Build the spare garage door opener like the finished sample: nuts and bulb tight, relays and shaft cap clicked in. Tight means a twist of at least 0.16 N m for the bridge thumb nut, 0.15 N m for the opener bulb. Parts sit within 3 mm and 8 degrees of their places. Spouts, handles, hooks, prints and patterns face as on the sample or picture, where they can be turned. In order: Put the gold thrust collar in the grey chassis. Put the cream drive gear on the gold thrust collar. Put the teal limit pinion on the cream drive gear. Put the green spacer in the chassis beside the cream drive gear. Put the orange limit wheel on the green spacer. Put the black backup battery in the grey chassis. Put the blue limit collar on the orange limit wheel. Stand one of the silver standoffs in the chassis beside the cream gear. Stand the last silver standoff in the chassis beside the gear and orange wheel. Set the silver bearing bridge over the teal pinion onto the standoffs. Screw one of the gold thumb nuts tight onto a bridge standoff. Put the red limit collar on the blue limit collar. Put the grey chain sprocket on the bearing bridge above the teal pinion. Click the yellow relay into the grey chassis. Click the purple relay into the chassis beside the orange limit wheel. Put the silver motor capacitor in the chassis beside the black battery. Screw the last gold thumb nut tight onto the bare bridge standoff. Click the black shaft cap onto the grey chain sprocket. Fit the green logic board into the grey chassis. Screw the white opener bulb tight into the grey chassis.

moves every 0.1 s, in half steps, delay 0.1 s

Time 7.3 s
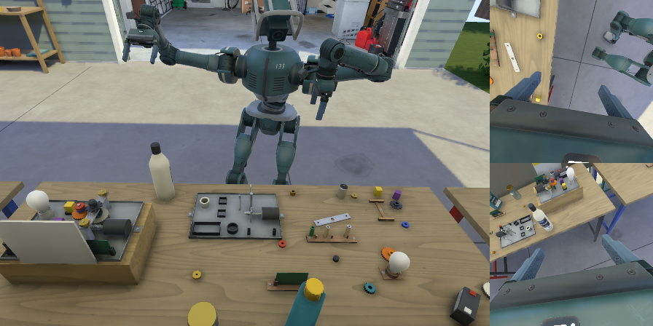C538 R395591526484568429402500522110e406611614 L568619471496600503503497600110e633589504

L502492497497494495500e495486503
L501496498497496498500
L500498500498498499500
hold
hold
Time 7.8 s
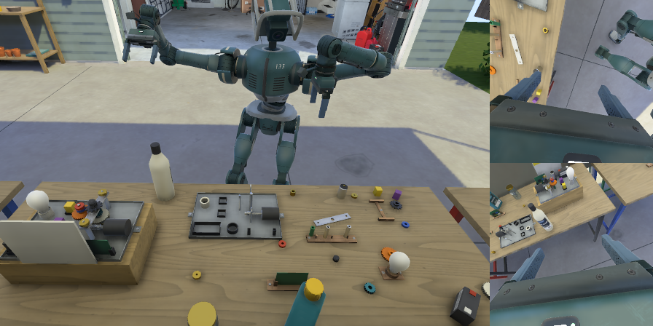C538 R395591526484568429402500522110e406611614 L568618470500600500497500600110e631586505

L495516491500498500460
L490534480500496500460
L483556466500494500460
L478570457500490500460
L476580453502490501460
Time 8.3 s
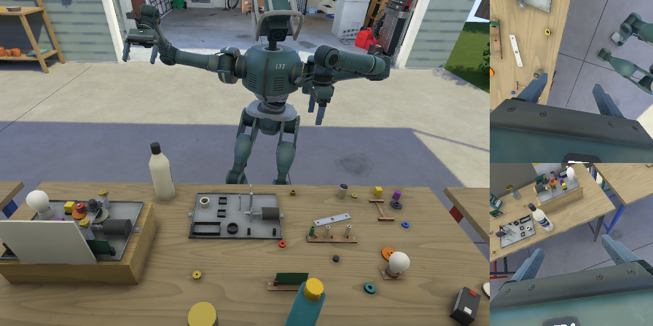C538 R395591526484568429402500522110e406611614 L566626465500600500493500600082e630588502

L475584450500490500460
L474586449499488502500e471524475
L473586451499488502500e464520474
L473586451500490500500e463528473
L472584448500490500500e460534474
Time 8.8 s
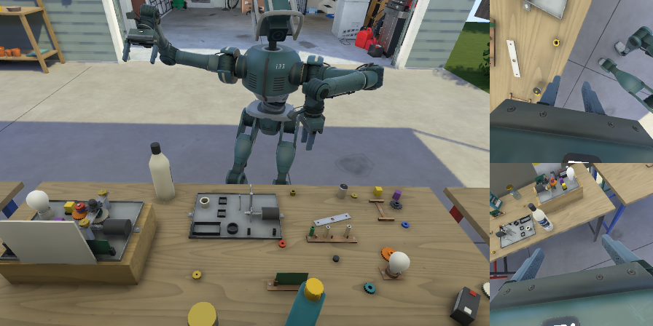C538 R395591526484568429402500522110e406611614 L559649452500600500483500599038e622595495

L474586449499488502500e457536474
L474584449499488502500
L474580452499490502500
L476574456497492500500
L482558465498494499500
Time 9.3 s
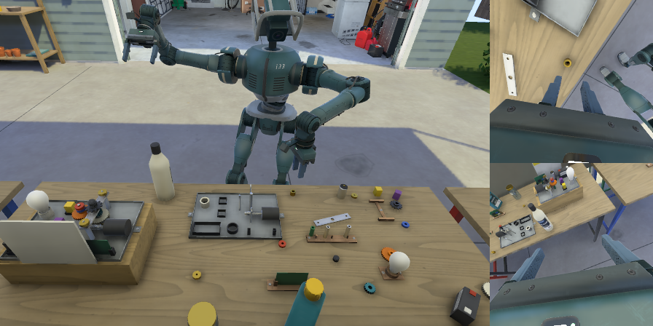C538 R395591526484568429402500522110e406611614 L553671439500600501474499597038e610605488

L489538476500494500500
L494518488
hold
hold
hold
L502518504
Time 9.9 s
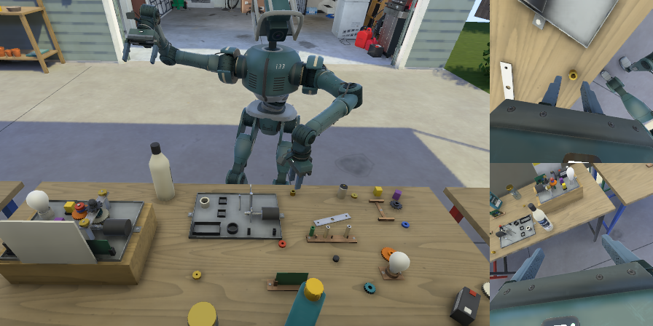C538 R395591526484568429402500522110e406611614 L550678435500600500471500596038e603610486

L504536508
L504546508
L503546505
L502542504
L500530500499500502500
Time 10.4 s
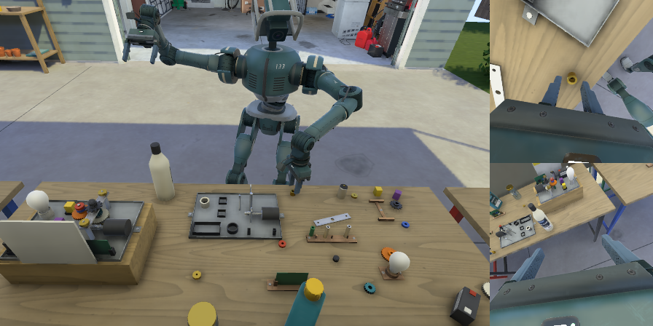C538 R395591526484568429402500522110e406611614 L551686436500600500471500596038e604614486

L500516500
hold
hold
L500498500500500500478
hold
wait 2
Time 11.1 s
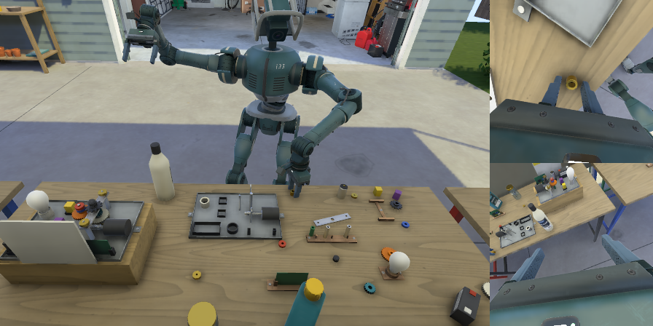C538 R395591526484568429402500522110e406611614 L551691436500600500471500596038e605616486

hold
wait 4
L500500500500500500495
hold
hold
L500482500
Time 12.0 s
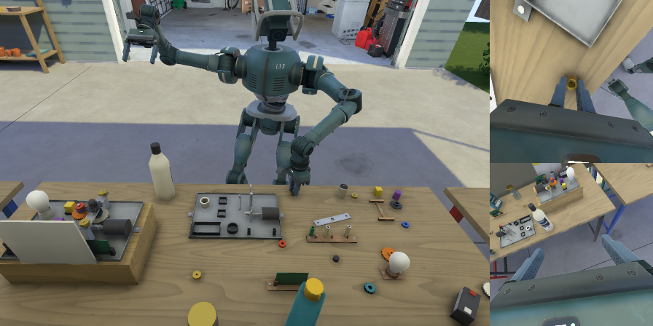C538 R395591526484568429402500522110e406611614 L551691436500600500471500596020e605616486

L500462500
L500434500
L500416503
L499402502
L502400501e502452507
